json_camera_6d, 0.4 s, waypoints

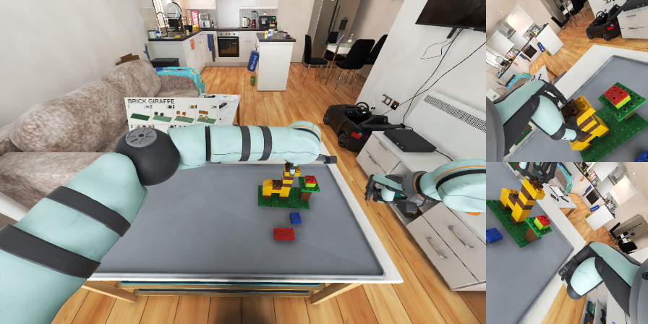R 360 103 467, 0 73 69, -10 -68 72, 0, tips 17 37 68, 14 40 104, 5 37 62. L 154 18 539, 8 72 69, -5 70 -72, 18, tips 14 -17 91, 14 -59 92, 5 -37 55. Base. Head 0 31. Camera 553, 0 -73 -68
{"right": {"position": [0.360, 0.103, 0.467], "rotation": [-0.995, 0.069, -0.077, -0.103, -0.683, 0.723], "gripper": 0.000, "thumb": [0.017, 0.037, 0.068], "index": [0.014, 0.040, 0.104], "middle": [0.005, 0.037, 0.062]}, "left": {"position": [0.154, 0.018, 0.539], "rotation": [0.996, -0.018, -0.093, -0.054, 0.697, -0.715], "gripper": 0.018, "thumb": [0.014, -0.017, 0.091], "index": [0.014, -0.059, 0.092], "middle": [0.005, -0.037, 0.055]}, "base": [0.000, 0.000, 0.000], "head": [-0.002, 0.549]}

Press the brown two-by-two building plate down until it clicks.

{"right": {"position": [0.360, 0.103, 0.467], "rotation": [-0.995, 0.069, -0.076, -0.103, -0.684, 0.723], "gripper": 0.000, "thumb": [0.017, 0.037, 0.068], "index": [0.014, 0.041, 0.105], "middle": [0.005, 0.036, 0.063]}, "left": {"position": [0.154, 0.006, 0.527], "rotation": [0.995, -0.018, -0.093, -0.054, 0.697, -0.715], "gripper": 0.037, "thumb": [0.012, -0.005, 0.095], "index": [0.013, -0.073, 0.095], "middle": [0.005, -0.037, 0.061]}, "base": [0.000, 0.000, 0.001], "head": [-0.002, 0.549]}
